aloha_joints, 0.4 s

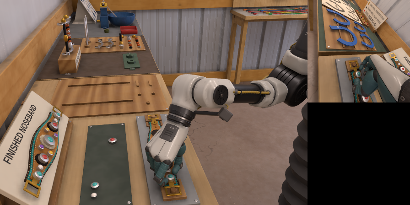R joints 1 9 104 23 -69 -22, 449 -231 18, 3 1 -100, 92 39 3, 16, tips 17 25 107, 17 67 108, 7 44 67, -10 42 59, -22 41 53. Torso joints 435. Base. Camera 749 207 498, -45 -77 -46, -86 51 0
[0.020, 0.159, 1.823, 0.405, -1.202, -0.379, 0.16, 0.017, 0.025, 0.107, 0.017, 0.067, 0.108, 0.007, 0.044, 0.067, -0.010, 0.042, 0.059, -0.022, 0.041, 0.053, 0.435, 0.000, 0.000, 0.000]

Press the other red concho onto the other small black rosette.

[0.026, 0.172, 1.866, 0.405, -1.244, -0.347, 0.15, 0.018, 0.027, 0.106, 0.018, 0.067, 0.107, 0.007, 0.043, 0.074, -0.010, 0.042, 0.064, -0.022, 0.040, 0.057, 0.435, 0.000, 0.000, 0.000]
